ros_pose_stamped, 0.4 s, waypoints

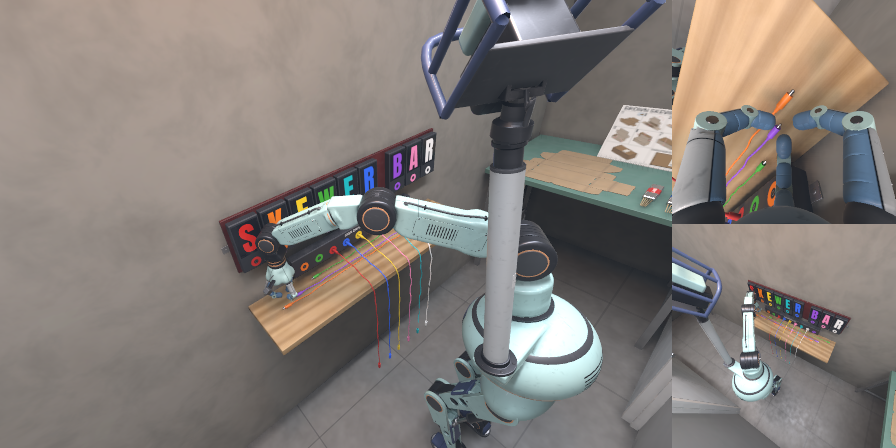R 516 433 856, 0 0 -100, 100 10 0, 22, tips 0 -19 133, 17 10 133, -16 9 132. Base. Camera -244 711 1661, 68 -47 -56, -62 -78 -10
pose: {position: {x: 0.5165, y: 0.4328, z: 0.8560}, orientation: {x: 0.672, y: 0.741, z: 0.000, w: 0.003}}
gripper: {position: 0.0222}
thumb: {thumb_x: 0.0000, thumb_y: -0.0190, thumb_z: 0.1327}
index: {index_x: 0.0166, index_y: 0.0098, index_z: 0.1325}
middle: {middle_x: -0.0164, middle_y: 0.0095, middle_z: 0.1324}
base: {forward: 0.0000, left: 0.0000, turn_left: 0.000}

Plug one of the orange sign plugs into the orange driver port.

pose: {position: {x: 0.5155, y: 0.4378, z: 0.8555}, orientation: {x: 0.663, y: 0.749, z: 0.001, w: -0.001}}
thumb: {thumb_x: 0.0000, thumb_y: -0.0194, thumb_z: 0.1327}
index: {index_x: 0.0168, index_y: 0.0098, index_z: 0.1322}
middle: {middle_x: -0.0165, middle_y: 0.0098, middle_z: 0.1324}
base: {forward: 0.0002, left: -0.0001, turn_left: 0.000}
